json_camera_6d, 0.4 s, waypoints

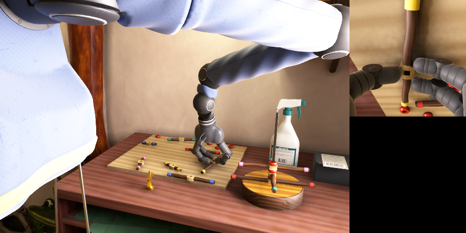R 150 173 1240, 19 84 51, -84 -14 53, 15, tips 0 -21 159, 15 17 160, -15 16 160. Base. Camera 524, 0 -96 -27
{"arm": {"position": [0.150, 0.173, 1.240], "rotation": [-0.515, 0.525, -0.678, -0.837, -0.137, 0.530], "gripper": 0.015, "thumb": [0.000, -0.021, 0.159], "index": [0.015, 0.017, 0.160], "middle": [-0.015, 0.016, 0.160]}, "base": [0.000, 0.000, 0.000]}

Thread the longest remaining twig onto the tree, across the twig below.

{"arm": {"position": [0.154, 0.124, 1.221], "rotation": [-0.508, 0.527, -0.681, -0.842, -0.135, 0.523], "gripper": 0.000, "thumb": [0.000, -0.017, 0.158], "index": [0.015, 0.013, 0.159], "middle": [-0.015, 0.014, 0.160]}, "base": [0.000, 0.000, 0.000]}
